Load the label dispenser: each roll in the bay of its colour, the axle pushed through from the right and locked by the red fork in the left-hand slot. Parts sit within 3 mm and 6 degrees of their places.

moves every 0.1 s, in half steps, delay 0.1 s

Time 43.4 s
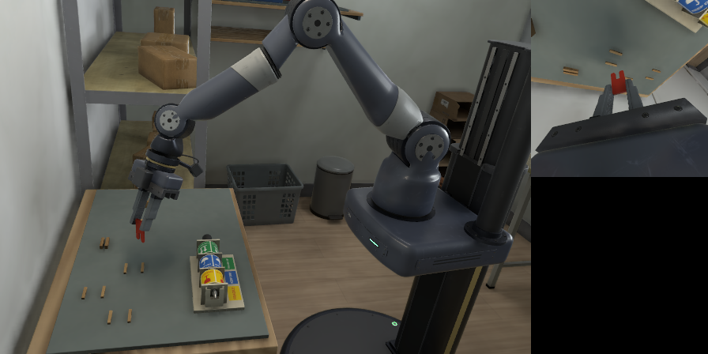C525 R445627441474591467579501439024e524519471

R569494457500462500500
R569494457498462499500
R569492457498462499500
R569492457500462500500
R567492459500464500500
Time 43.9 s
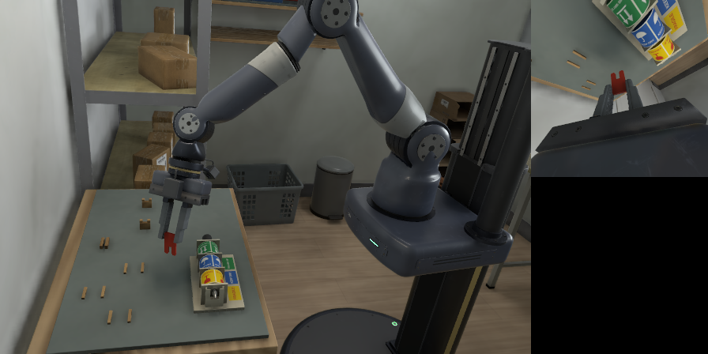C525 R464625429487591460596501471024e530514467

R567496459498464499500
R567498459498462499500
R563508465500462500500
R554516469499464502500
R544520476498472499500
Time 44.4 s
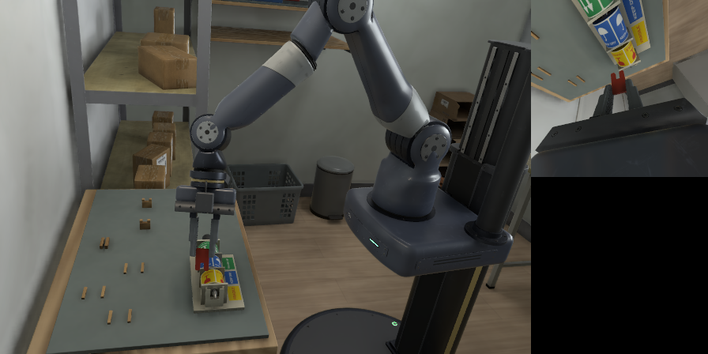C525 R481626418501591458600501506024e535510461

R531520483500478500500
R520514490500486500500
R511506496500494500500
hold
hold
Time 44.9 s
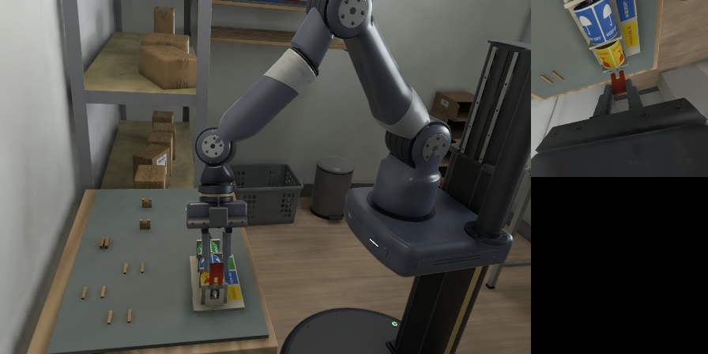C525 R487630414508591459598501521024e535512458

hold
hold
hold
R500498503
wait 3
R499506502500498500500
R498516503
R500524503
R500526503
